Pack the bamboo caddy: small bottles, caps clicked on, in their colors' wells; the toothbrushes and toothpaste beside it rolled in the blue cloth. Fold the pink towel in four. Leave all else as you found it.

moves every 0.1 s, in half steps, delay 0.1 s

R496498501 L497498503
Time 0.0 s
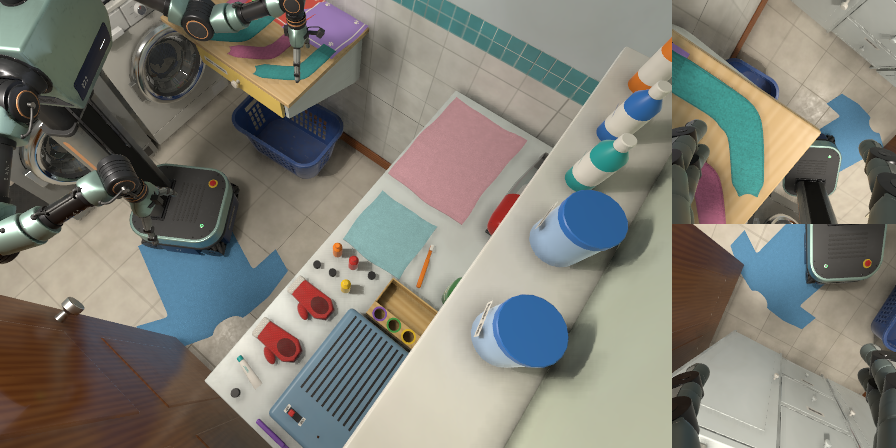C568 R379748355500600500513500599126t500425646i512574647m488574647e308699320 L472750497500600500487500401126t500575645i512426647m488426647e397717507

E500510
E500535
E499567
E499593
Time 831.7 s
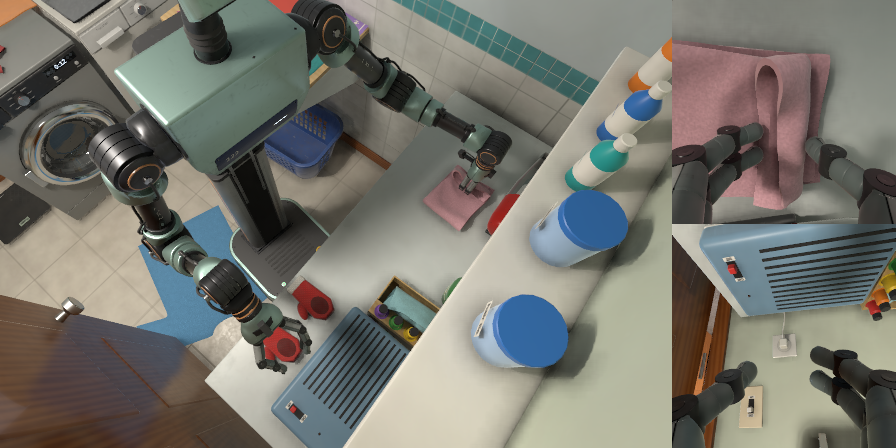C568 R477722261553564444573500569045t500468645i512531646m488530646e394732331 L613782398508599509568488572038t500528646i512473647m488473647e541715436

L497496500508500491500t500503500i500497500m500497500
L499494501508500491500t500507500i500493500m500493500
L499494501508500491500t500503500i500497500m500497500
L497496500508500491500t500507500i500493500m500493500
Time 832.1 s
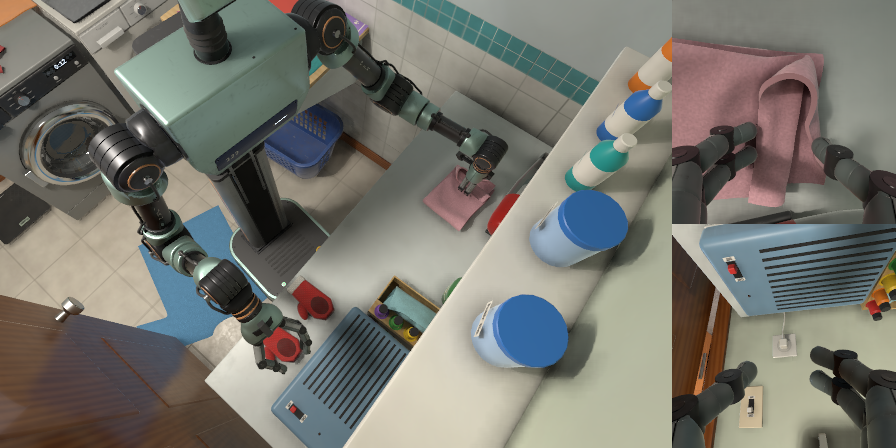C568 R477722261553564444573500569045t500468645i512531646m488530646e394732331 L613781398514598515567479571049t500534646i512468647m488468647e539717435

L496496499511500491500t500503500i500497500m500496500
L497494500512500490500t500507500i500492500m500492500
L496492499511500488500t500503500i500496500m500496500
L497492500511500488500t500507500i500492500m500493500
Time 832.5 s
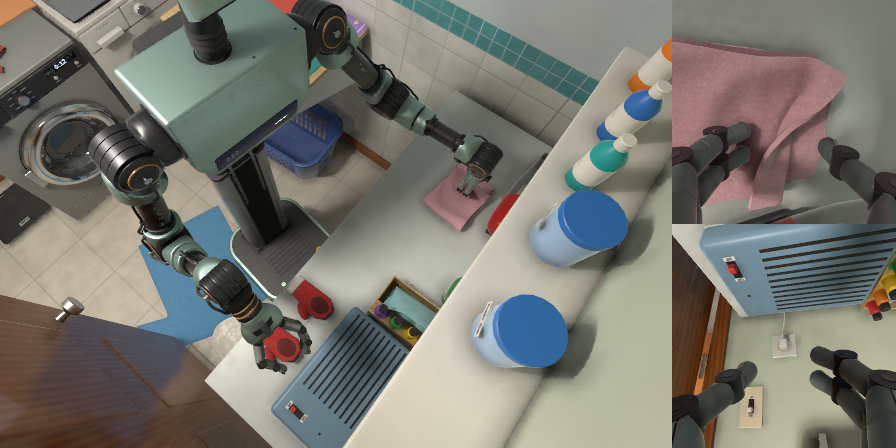C568 R477722261553564444573500569045t500468645i512531646m488530646e394732331 L613780398521595523566469569061t500540646i512462647m488461647e537719432

L497492500511500488500t500503500i500497500m500497500
L496492499510500490500t500507500i500494500m500494500
L497492500510500490500t500504500
L497494500507500493500t500505500i500495500m500495500
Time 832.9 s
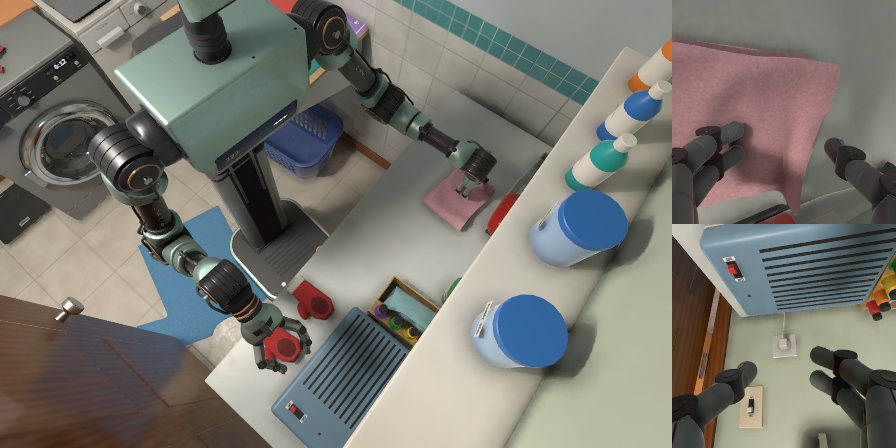C568 R477722261553564444573500569045t500468645i512531646m488530646e395732331 L613779398529591530563459566072t500545646i512456647m488456647e534721430

L497494500507500496500
hold
hold
hold
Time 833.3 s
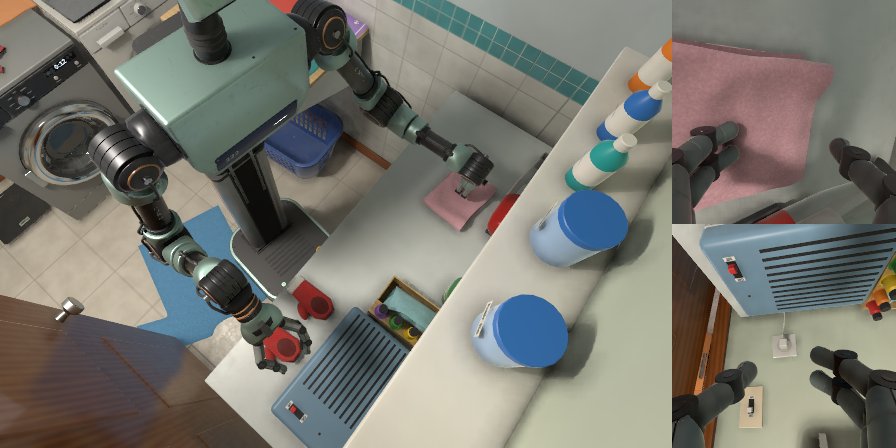C568 R477722260553564445573500569045t500468645i512531646m488530646e394732331 L613778398531589533561454564079t500549646i512453647m488453647e533722429

L499488504499504504500t500502500i500497500m500497500
L499478510497508509500t500504500i500496500m500496500
L498470517498512514500t500505500i500495500m500495500
L496466524495516517500
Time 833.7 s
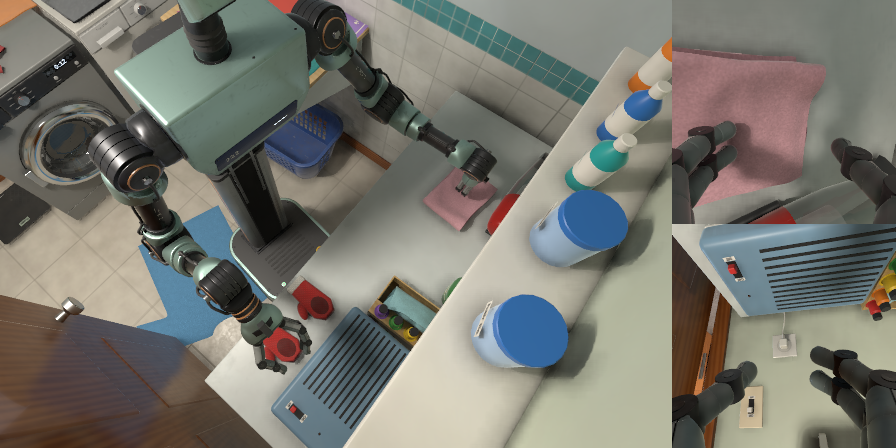C568 R477722260553564445573500569045t500468645i512531646m488530646e394732331 L613776399529591531566458562084t500551646i512450647m488450647e534721431

L497466530492522517500t500505500i500495500m500495500
L497468535491528519500t500503500i500497500m500497500
L497470541489530517500t500505500i500495500m500495500
L498470545489530517500t500503500
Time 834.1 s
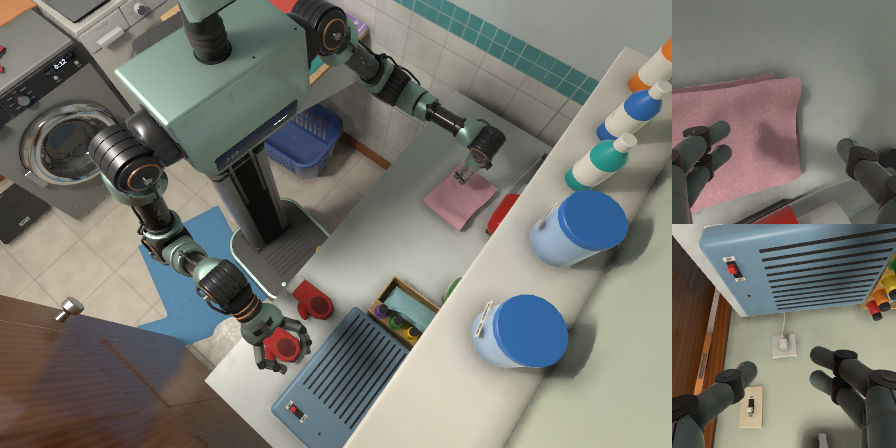C568 R477722261553564445572500569045t500468645i512531646m488530646e394732331 L612769406521595522581471551093t500556646i512446647m488446647e538716442

L501470551489532517500t500505500i500495500m500495500
L501474554489532517500
L500476561488530519500t500505499i500495499m500495499
L500478561489528517500
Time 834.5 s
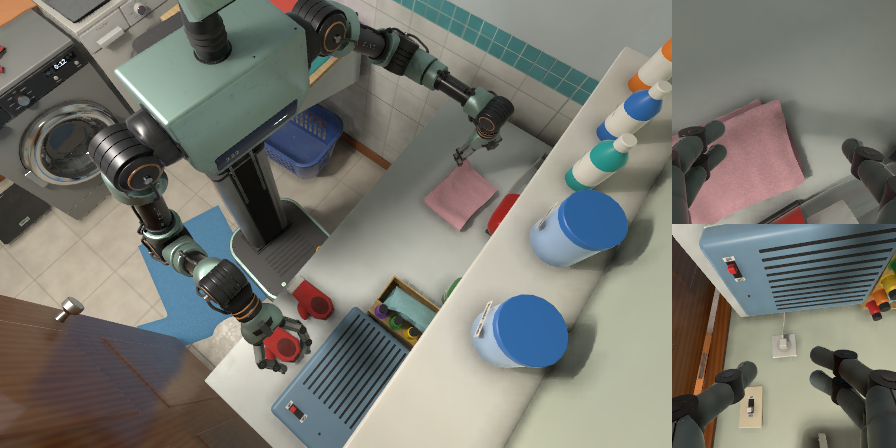C568 R477722261553564445572500569045t500468645i512531646m488530646e394732331 L613764416512599510594485532102t500561646i512441647m488441647e543705459

L502480559489528514500t500505500i500495500m500495500
L501484554490524513500t500502500i500497500m500497500
L501488545493518510500t500503500i500497500m500497500
L499492533495512509500
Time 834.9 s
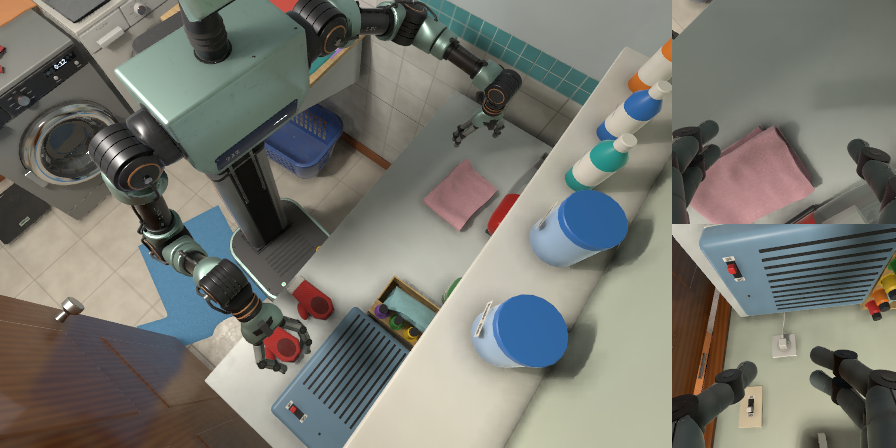C568 R477722261553564444572500569045t500468645i512531646m488530646e394732331 L613760428503600501599497514112t500565645i512436647m488436647e547689471

L499494518496508504500
hold
L496498502
hold
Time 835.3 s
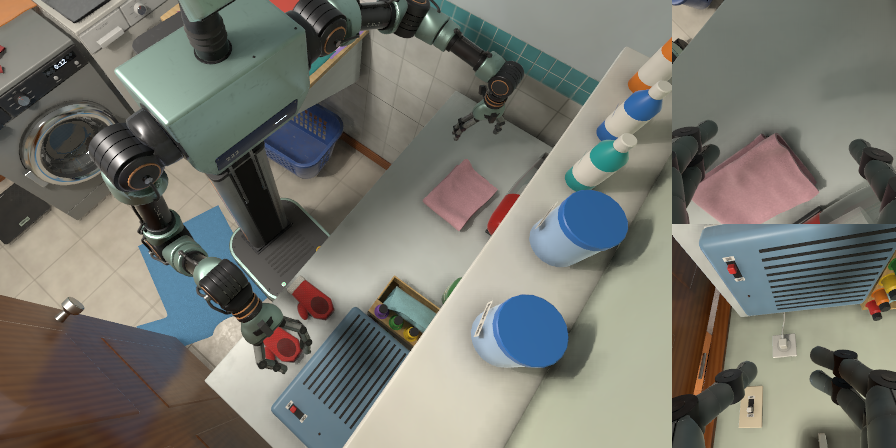C568 R477722261553564444573500569045t500468645i512531646m488530646e395732331 L614760432500600499600500509114t500566645i512435647m488435647e548685474

Rt500498500i500502500m500502500 L497496500t500501500i500499500m500499500
L499494501
Rt500496500i500505500m500505500 L497492503i500499500m500498500
R496498502 L497490503i500499500m500499500
Rt500496500i500504500m500505500 L500488503t500501500i500499500m500499500
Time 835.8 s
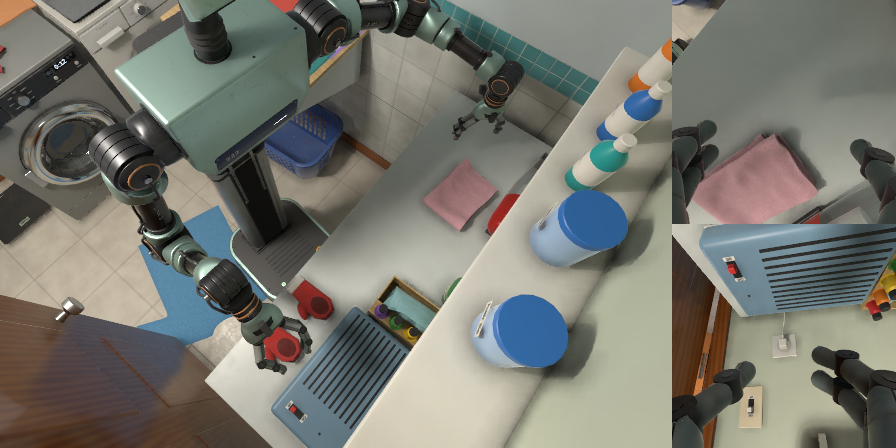C568 R477722261553564444573500569049t500466645i512532646m488532646e395732331 L614759432500600499600500509116t500567645i512434647m488434647e548684474

Rt500495500i500505500m500505500 L500488503i500499500
R494500500 L499488504t500501500i500499500m500499500
Rt500494500i500506500m500506500 L499488504i500499500
R494498503t500496500i500504500m500504500 L499486504t500501500i500499500m500499500
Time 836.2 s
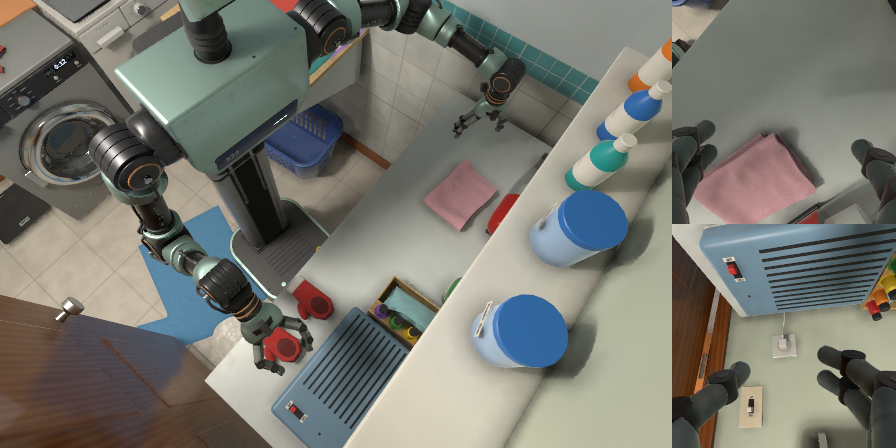C568 R477722261553564444573500569059t500461645i512538646m488537646e394732331 L614758433500600499600500509118t500568645i512433646m488433646e548682475

Rt500493500i500507500m500507500 L499486504i500499500m500499500
R496498502t500497500i500504500m500504500 L500488503t500502500i500499500m500499500
Rt500492500i500508500m500508500 L502488504
R494500500t500497500i500503500m500504500 L500486506503500500500i500499500m500499500
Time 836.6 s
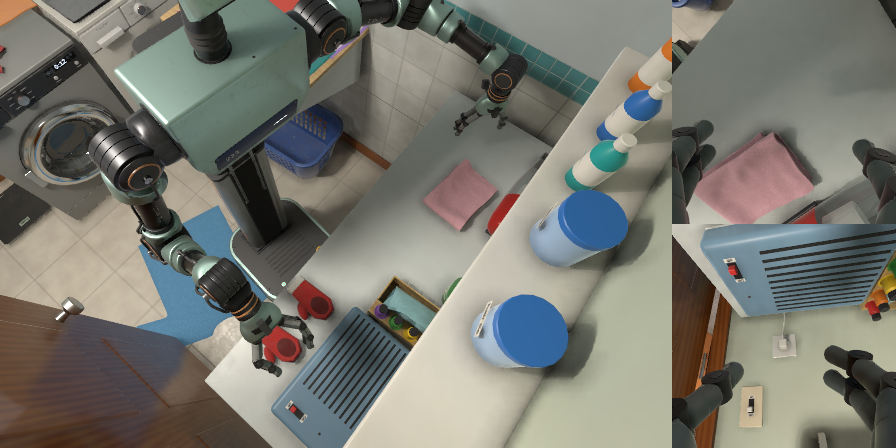C568 R476722261553564444573500569071t500455645i512544647m488543646e394732331 L615755433500600499600500509121t500570645i512431646m488431646e549679475

Rt500492500i500508500m500508500 L499486504
R496498502t500497500i500503500m500503500 L499486501t500501500i500499500m500498500
R496498502t500491500i500509500m500508500 L499486504i500499500
R496498502t500497500i500503500m500503500 L500488506t500501500i500498500
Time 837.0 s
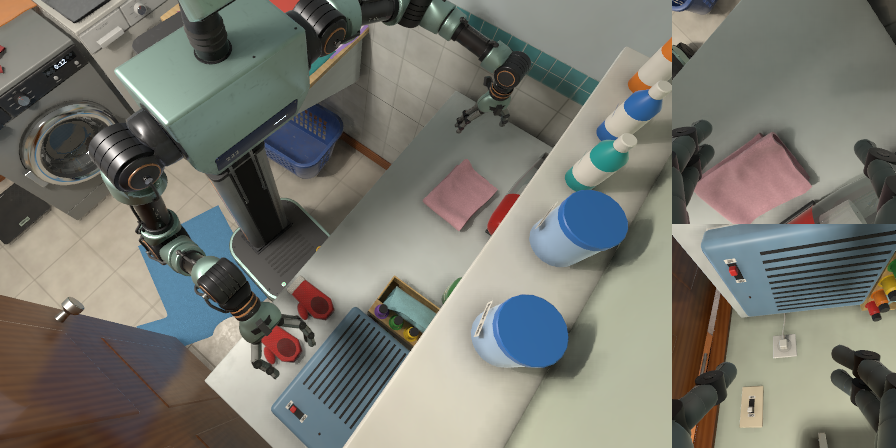C568 R476722261553564444573500569084t500449645i512550647m488550647e393731331 L615753434500600500600500509123t500571645i512430646m488430646e549678476

Rt500491500i500509500m500509500 L499488504
R496500502t500499500i500502500m500502500 L499488504t500501500m500499500
R493500502t500491500i500509500m500509500 L499486504
Rt500498500i500502500m500502500 L500486503t500501500i500499500
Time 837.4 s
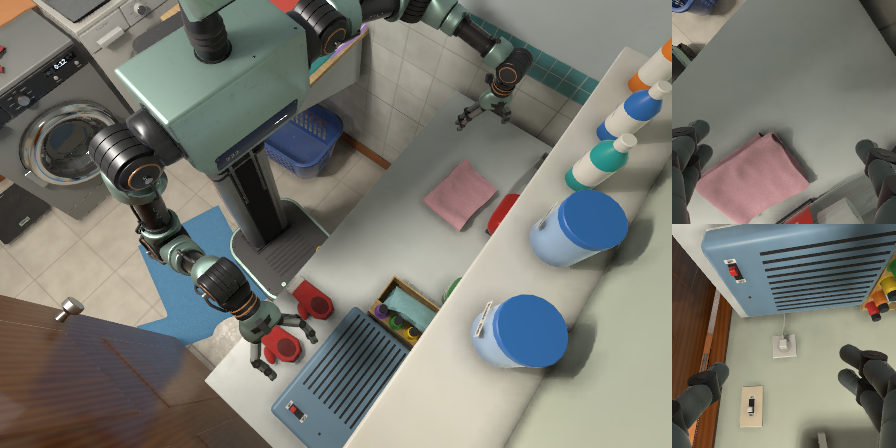C568 R476722262553564444573500569097t500442646i512557647m488557647e393731331 L616751435500600500600500509126t500572645i512428646m488429646e550675476

Rt500491500i500509500m500510500 L500486503
R496498502t500498500i500502500m500502500 L499486504t500501501m500499501
Rt500493501i500509500m500509500 L499488504
R496498502t500498500i500502500m500502500 L499488504t500501500i500499500m500499500
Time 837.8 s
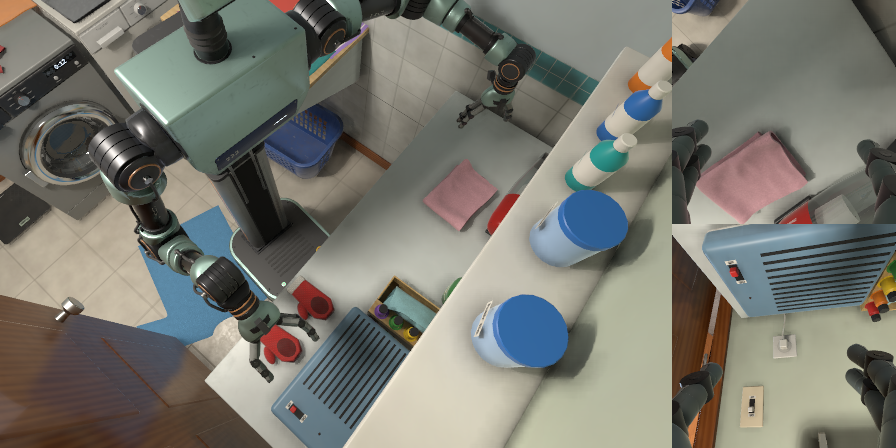C568 R475722262553564444572500569111t500436646i512563647m488564647e392731331 L617749436500600500600500509126t500574645i512427646m488427646e551672477

Rt500492500i500509500m500509500 L499488504t500501500
R494500500t500497500i500502500m500502500 L499488504
R494500500t500494500i500506500m500506500 L497490503
Rt500496500 L496492502
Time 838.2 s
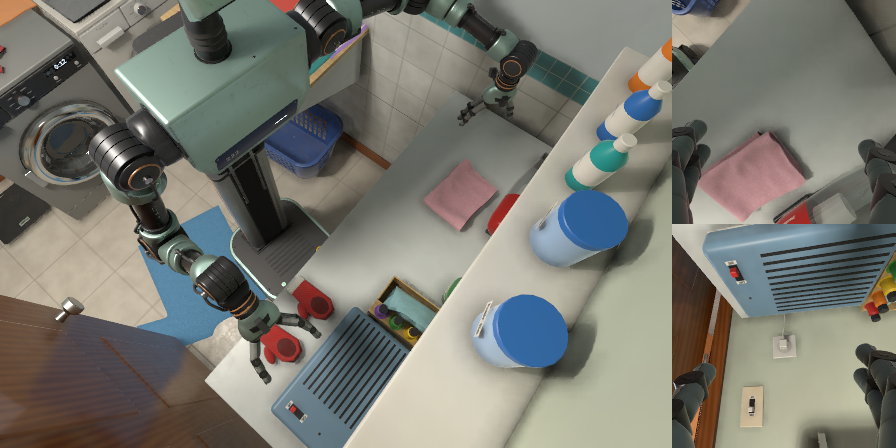C568 R475722262553564444573500569124t500429646i512571647m488571647e392731331 L617747437500600500600500509126t500575645i512426646m488427646e551669477

R496498502
hold
hold
hold
hold
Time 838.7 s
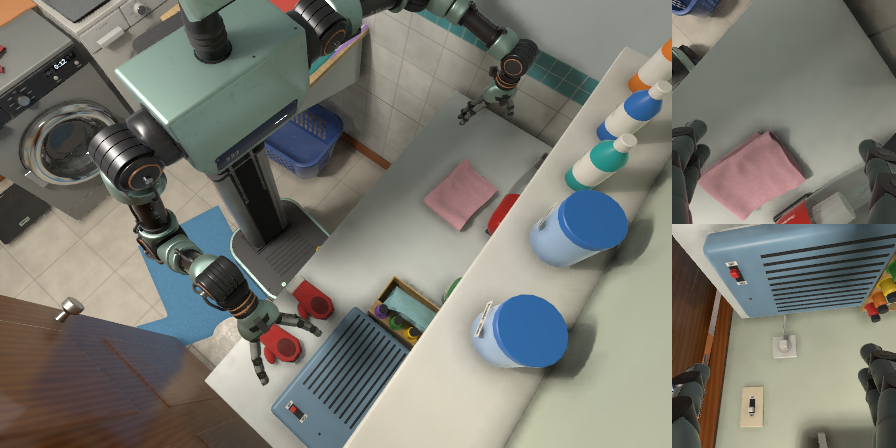C568 R475722262553564444573500569126t500425646i512574647m488574647e391731332 L617746437500600500600500509126t500575645i512426646m488427646e552667477

hold
R496498499
hold
R496498499
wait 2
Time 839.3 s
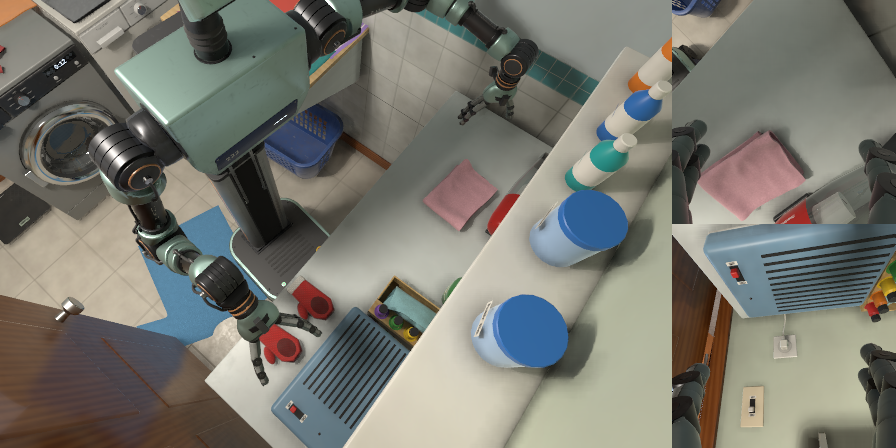C568 R475722262553564444573500569126t500425646i512574647m488574647e391731331 L617746437500600500600500509126t500575645i512426646m488427646e552667477

hold
hold
hold
hold
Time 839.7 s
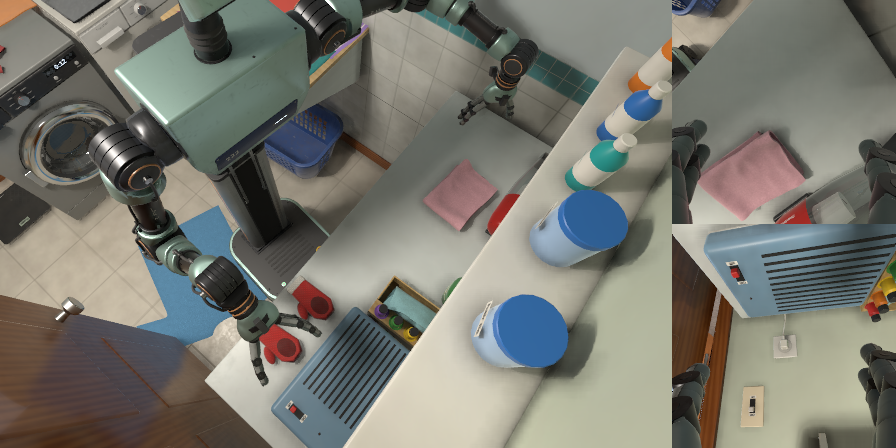C568 R475722262553564444573500569126t500425646i512574647m488574647e391731331 L617746437500600500600500509126t500575645i512426646m488427646e552667477

hold
hold
hold
hold
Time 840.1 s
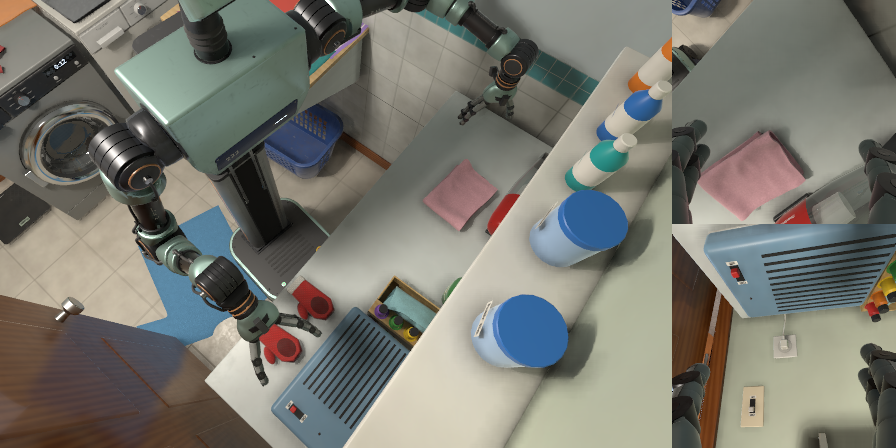C568 R475722262553564444573500569126t500425646i512574647m488574647e391731331 L617746437500600500600500509126t500575645i512426646m488427646e552667477

done
